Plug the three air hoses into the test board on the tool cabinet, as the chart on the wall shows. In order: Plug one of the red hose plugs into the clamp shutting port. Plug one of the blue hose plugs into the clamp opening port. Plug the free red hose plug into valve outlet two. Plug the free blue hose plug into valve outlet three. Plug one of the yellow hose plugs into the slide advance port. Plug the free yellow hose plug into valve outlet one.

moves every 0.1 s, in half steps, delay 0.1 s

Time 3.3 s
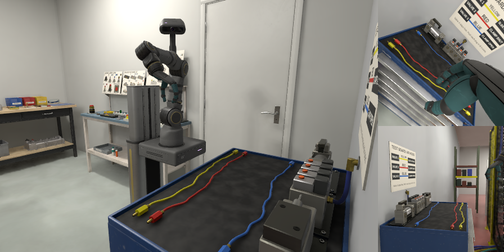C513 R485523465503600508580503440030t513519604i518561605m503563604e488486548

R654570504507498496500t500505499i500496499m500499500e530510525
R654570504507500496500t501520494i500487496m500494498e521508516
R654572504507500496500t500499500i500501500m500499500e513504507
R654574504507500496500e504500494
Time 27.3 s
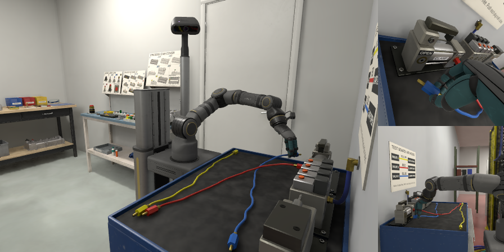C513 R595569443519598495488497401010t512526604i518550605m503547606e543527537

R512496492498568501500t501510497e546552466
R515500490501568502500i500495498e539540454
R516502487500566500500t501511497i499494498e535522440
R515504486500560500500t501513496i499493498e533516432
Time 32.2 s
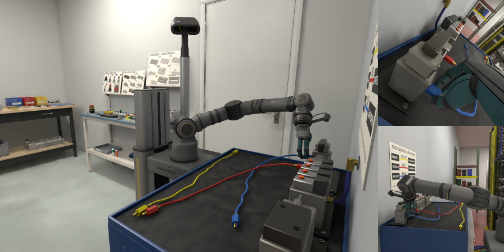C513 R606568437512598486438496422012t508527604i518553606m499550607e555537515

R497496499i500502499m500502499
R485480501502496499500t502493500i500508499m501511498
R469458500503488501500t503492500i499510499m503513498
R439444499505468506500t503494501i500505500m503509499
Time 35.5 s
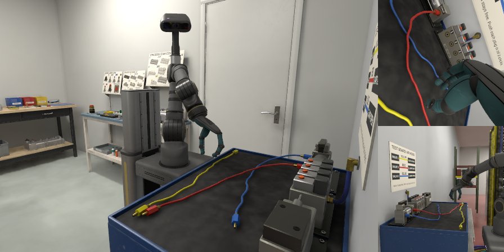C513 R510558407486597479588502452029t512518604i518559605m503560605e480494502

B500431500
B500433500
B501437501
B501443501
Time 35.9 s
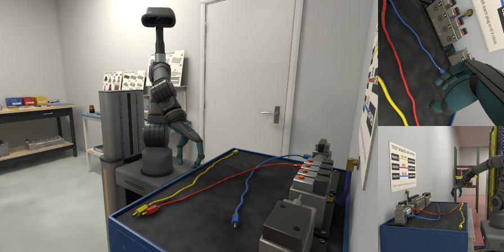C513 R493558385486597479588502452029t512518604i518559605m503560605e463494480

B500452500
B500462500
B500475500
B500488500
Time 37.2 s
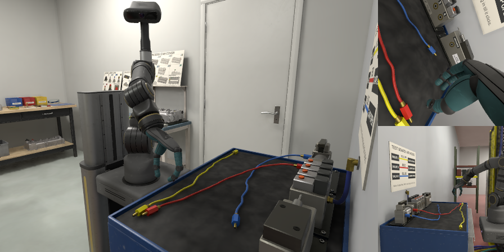C513 R482561371487597478588501452029t512518604i518559605m503560605e453494466

R476592496491502491500
R480588492
R486572489
R493548490
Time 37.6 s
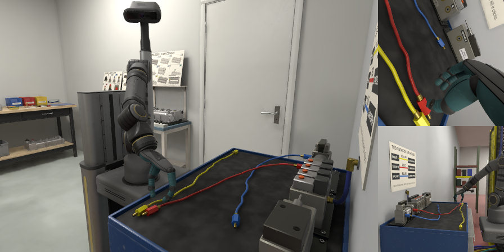C513 R479575371491596474587495451029t512518604i518559605m503560605e450493461

R501526493500500500500
R508512489
R515504486
R520502481
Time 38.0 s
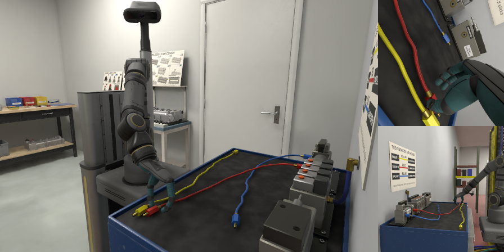C513 R479578369491596474587495451029t512518604i518559605m503560605e450492457

R520502481
R511504490t501501500
R502506499
R497506504
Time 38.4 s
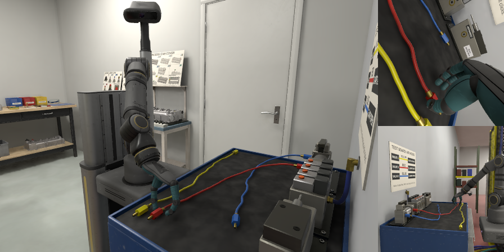C513 R481579367491596474587495451029t513518604i518559605m503560605e450492455

R496502502
hold
hold
R497504499500486500500t500502500i500497500m500498500
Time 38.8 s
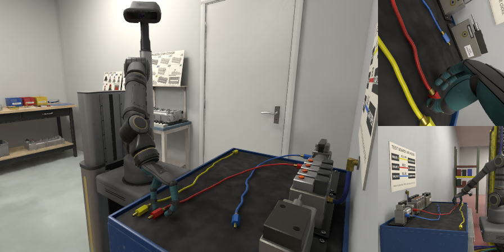C513 R481579368491596474587495451028t513519604i518559605m503560605e450492455

R497508499500474500500t500504500i500495500m500496500
R497508499499474498500t500504500i500495500m500496500
Rt500504500i500495500m500496500
Rt500504500i500495500m500496500
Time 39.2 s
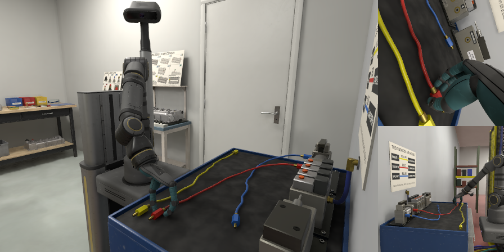C513 R481580368494596473592495462020t513522604i518554605m503556605e450492452

Rt500504500i500495500m500496500
Rt500504500i500494500m500496500
Rt500505500i500494500m500496500
Rt501500500i500498499m500496500
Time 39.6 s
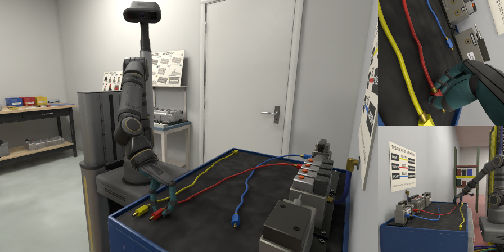C513 R481580368495596472593494463013t512525605i518549606m504551605e450492452

Rm500495500
R499504498501500502500t500500499m500495500
Rt501506499i499495499m500500499
Rt501510498i499492499m500500499
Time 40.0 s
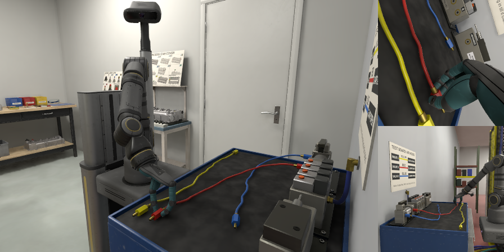C513 R481580368495596473593495463012t512524604i518549605m503548606e450492452

Rt501511498i499492498m500499499
R504492500500498500500t501514496i500490496m500497498
R511472504500492500500t501514496i500489496m500496498
R531450513500478500500t501512496i499491496
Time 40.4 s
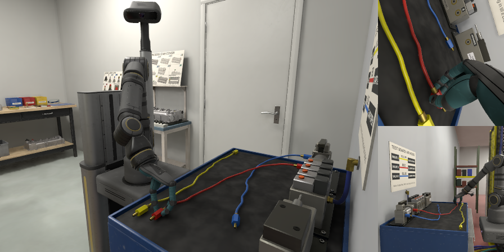C513 R481579368495596473593495464010t512526605i519548606m503549605e450492453

R560434526501458502500t502510497i499493497m500497499
R588434537501442502500t502511497i499492497
R609444544501434502500
R622456548500430500500t502512497i499491497
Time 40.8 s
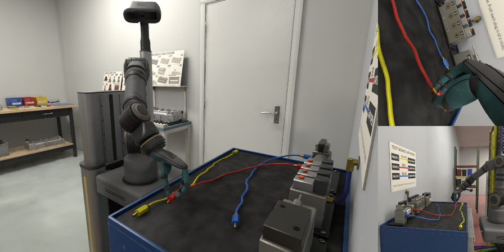C513 R493568373502596472599495490010t512526604i518548606m503549605e450492455

R630468549500428500500t502514496i499490496m501496498
R632478550499428498500t502515495i499489496
R634486549499426498500
R635492547501428497500
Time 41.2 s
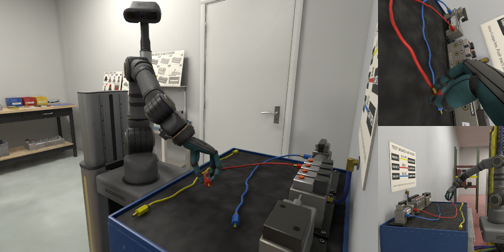C513 R515564381512596474595496530009t512527604i518547606m504550605e452492448

R638496543502428499500
R639502540502428499500
R640506538499428498500
R636512531499430498500e572548397
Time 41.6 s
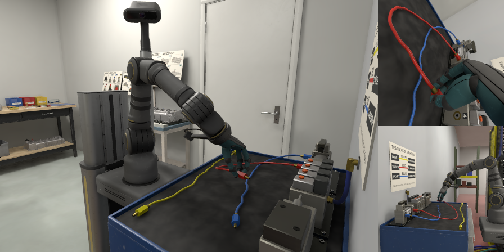C513 R538564389521596482575496566009t511527604i519547606m504550605e461495434

R628518523499434498500
R610524510499444498500
R588526496501458497500
R559522493501474497500
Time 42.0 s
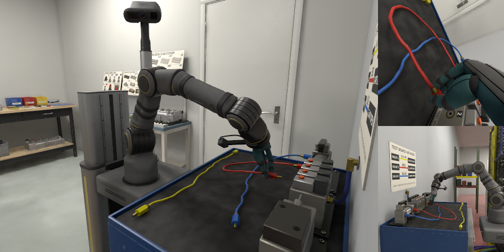C513 R557567391526596490549496587009t511527604i519547606m504550605e474505418

R532514493
R512504496499496498500
Rt502512497i499491497
R499498498t502510497i499492497m500496499
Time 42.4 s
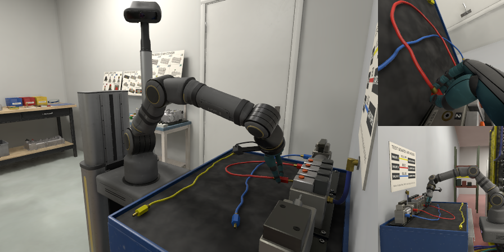C513 R561569391527596492544495590009t511527604i519548606m504550605e478509415

hold
hold
hold
R500496500504516503500
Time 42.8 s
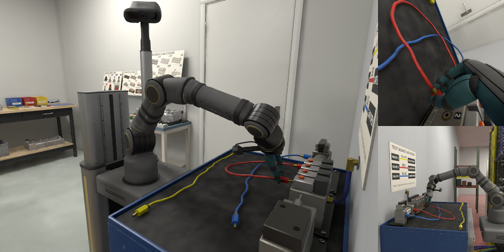C513 R561569391528596491544495590010t511526604i519547606m504550605e477509415

R502494499505528506500
R500494500505526506500
R500496500504516504500
hold
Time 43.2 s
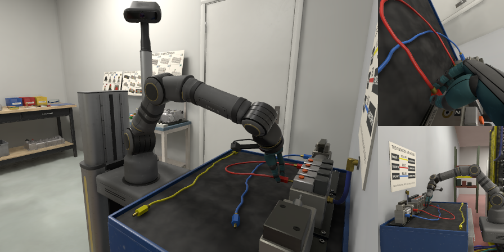C513 R561568391524597491555495583010t511526604i519547606m504550605e477508417

hold
hold
R505502497
R511502495
R513502491
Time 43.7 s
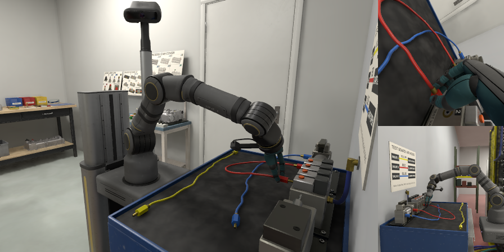C513 R561568391523597491556494583010t511526604i519547606m504550605e477508417

R513500489
R510500488
R510498488
R508498489
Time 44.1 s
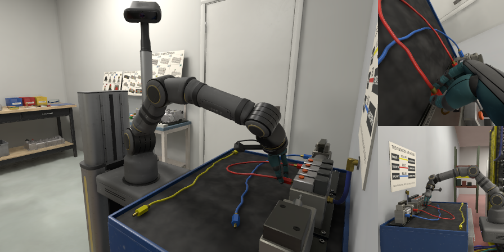C513 R563569389523597491556494583010t511526604i519547606m504550605e479510415

R507498487497502499500
R507500487t501512496i498490496m500496498
Rt501513496m500495498
Rt500513496i498489496
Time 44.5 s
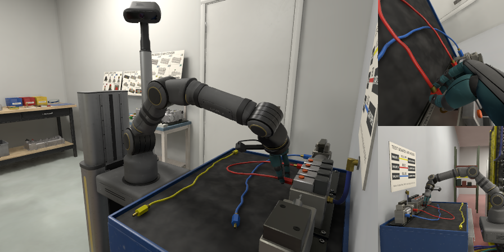C513 R564568389523597491555495583009t513527604i519548606m504550606e479511415

hold
hold
R499500498m500494497
R492500506
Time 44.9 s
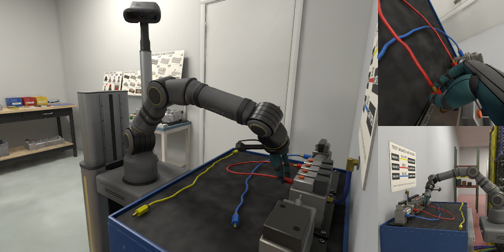C513 R564569389523597491555495583009t513528604i519549606m504550606e479511415

R485500510
R484500513i499488495
R486498512t501509498i499491497m500496499
R492498506
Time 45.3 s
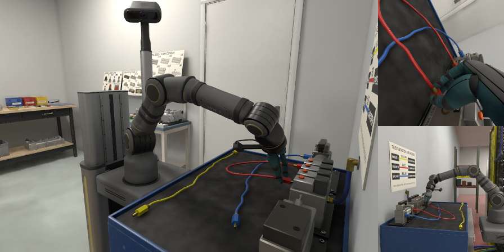C513 R562569390523597490556495583009t511527604i519547606m504550605e477508417

Ri499492497
Rt502511497i499493497m500496498
hold
hold
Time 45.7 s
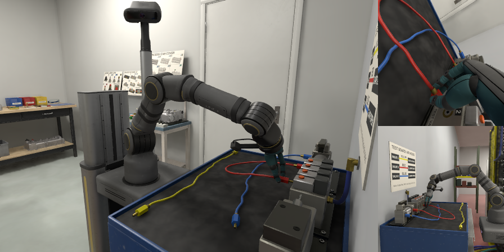C513 R561569391523597490556495583010t510526605i518547606m503550605e476507417

hold
R504500498500502500500
R507502496500506500500
R513502494
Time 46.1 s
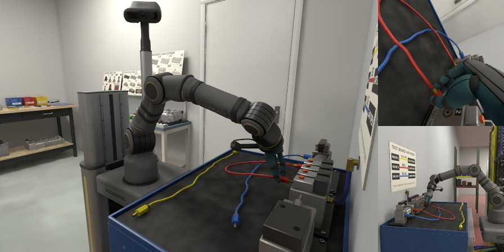C513 R561569391523597490556495582010t510526605i518547605m503550605e477507417

R512500492
R513500489
R510500488
R510500488
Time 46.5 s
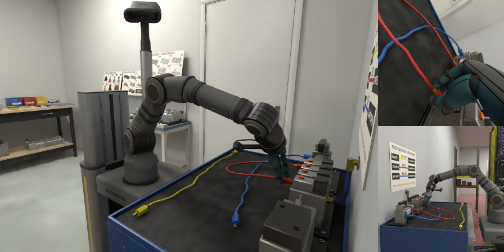C513 R563569390523597489558495581010t510526605i518547606m503550605e478509416

R508500489
hold
R503498492t502513496i499491497
Rt502514496m501495498
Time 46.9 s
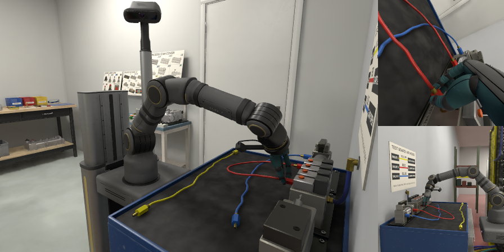C513 R564569389523597490558495581010t511526604i518547606m503550605e479510416

Ri499490496
hold
hold
R504500491
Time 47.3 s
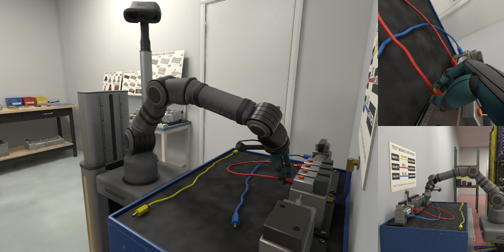C513 R564569389523597490558495581009t511527604i518547606m504550605e479510416

R507500487t503521492i498485494m500492496
R510500484t504528488i498481491m500489495
R510500484t505528487i499480490
R511500481t506528487
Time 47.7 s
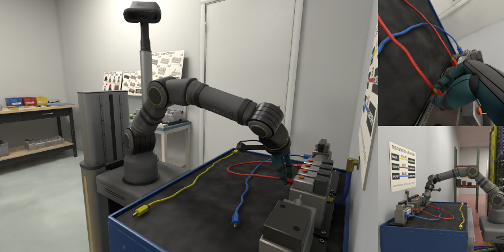C513 R565569388523597490558495581008t510528604i518547606m504550605e480511415

R513500480499502498500m500488494
R513502478
R514500475t505528487m500489495
hold
